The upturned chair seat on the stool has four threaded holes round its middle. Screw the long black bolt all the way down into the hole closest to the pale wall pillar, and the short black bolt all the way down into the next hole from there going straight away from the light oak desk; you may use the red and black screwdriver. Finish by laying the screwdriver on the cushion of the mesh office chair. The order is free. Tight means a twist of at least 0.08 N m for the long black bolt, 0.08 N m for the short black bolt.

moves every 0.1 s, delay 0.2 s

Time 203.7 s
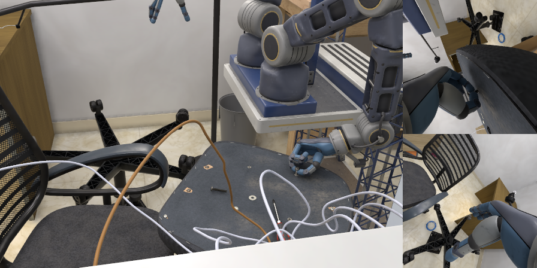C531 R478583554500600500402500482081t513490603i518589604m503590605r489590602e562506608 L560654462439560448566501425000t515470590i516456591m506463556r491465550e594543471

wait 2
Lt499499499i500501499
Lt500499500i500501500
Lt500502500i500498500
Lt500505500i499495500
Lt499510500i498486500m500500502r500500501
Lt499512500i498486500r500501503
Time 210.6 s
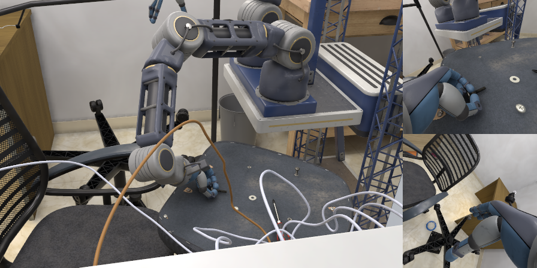C531 R478583554500600500402500482081t513490603i518589604m503590605r489590602e562506608 L510656445559580492486500401001t514473590i516456591m505464563r492466555e487577491

Li500503499m500500497
L501499500t500497499m500500497r500500498
Li501504498r500500498
L501498500i500503498m500500497r500500498
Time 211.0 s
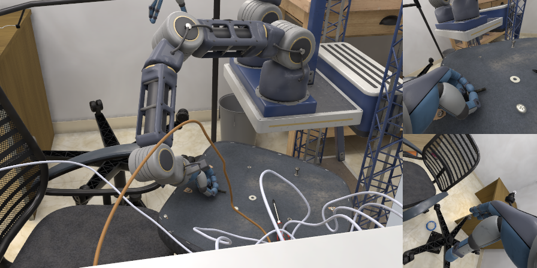C531 R478583554500600500402500482081t513490603i518589604m503590605r489590602e562506608 L510656445559580492486500401000t515470590i516457591m505464559r492466552e487577491

L500496501t500498500i500502499r500499498
L500495501m500499499
L501494500m500500501r500499500
L501492500
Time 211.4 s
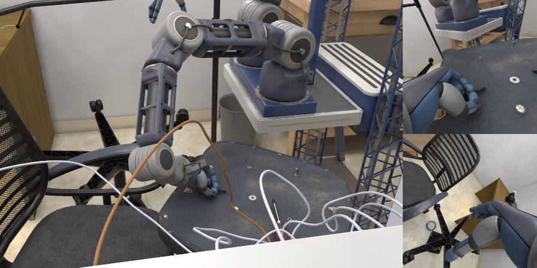C531 R478583554500600500402500482081t513490603i518589604m503590605r489590602e562506608 L510655445559580492486500401000t514470590i516457591m505463556r492466550e487576491

L501490500
L501490501
L501490501
L500493500
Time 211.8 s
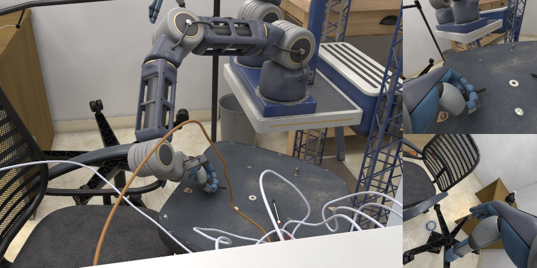C531 R478583554500600500402500482081t513490603i518589604m503590605r489590602e562506608 L510652445559580492486500401000t514470590i516456592m505464557r492465550e487574492

hold
hold
hold
L505495508501496506500
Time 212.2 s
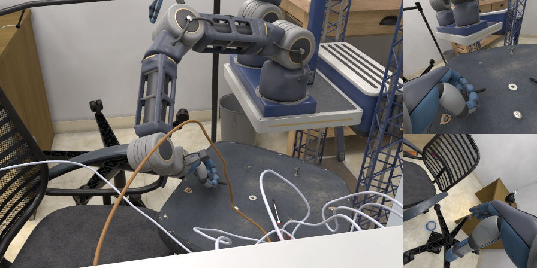C531 R478583554500600500402500482081t513490603i518589604m503590605r489590602e562506608 L510650445559580492486500401000t514470590i516456592m505464557r492465550e487573492

L510490516502491513500
L515484523502487520500
L518482525502484525500
L521482519501483527500
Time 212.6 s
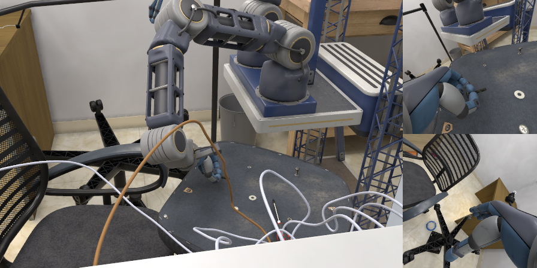C531 R478583554500600500402500482081t513490603i518589604m503590605r489590602e562506608 L513647452545589499497500400000t514470590i516456592m505464557r492465550e491561493

L523485508500483527500
L525487493499483527500
L528489481497483527500
L530493474495483526500
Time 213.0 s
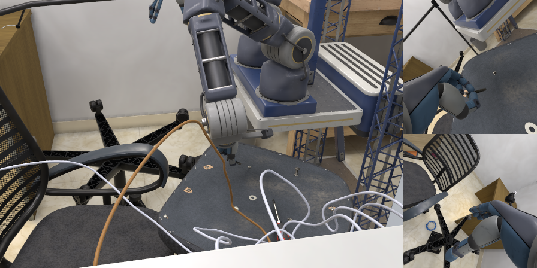C531 R478583554500600500402500482081t513490603i518589604m503590605r489590602e562506608 L521641455505600505522504403000t514470590i516456592m505464557r492465550e508543487

L530496471493483526500
L529498468491483526500
L530500466490482525500
L530504464488483524500
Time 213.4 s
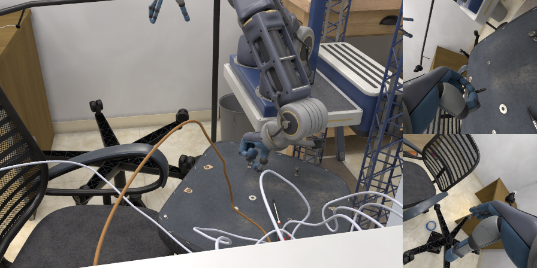C531 R477583554500600500402500482081t513490603i518589604m503590605r489590602e562506608 L533638443467594490545506411000t514470590i516456592m505464557r492465550e529540474

L529506463487483523500
L527509465487484521500
L523512470489487517500
L514515481493492510500
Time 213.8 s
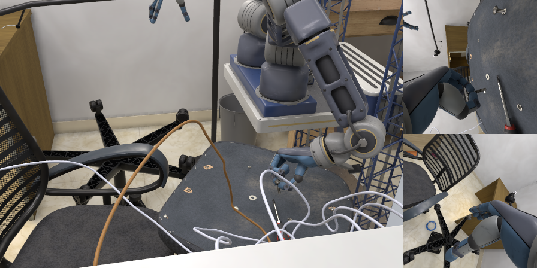C531 R478583554500600500402500482081t513490603i518589604m503590605r489590602e562506608 L545641426444574462564509423000t514470590i516456592m505464557r492465550e549547462

L505515493497497504500
L501509499499499501500
hold
hold
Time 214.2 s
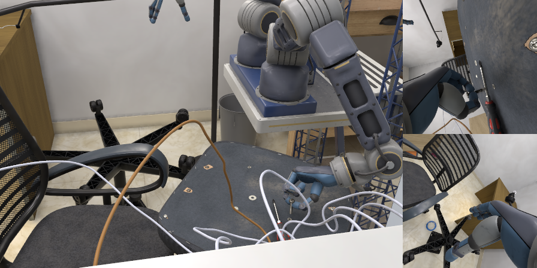C531 R478583554500600500402500482081t513490603i518589604m503590605r489590602e562506608 L548646421440565453568510427000t514470590i516456592m505464557r492465550e555554457

hold
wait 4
L499501501500500497500e492501501
L499503501501500494500
L499504501502500492500
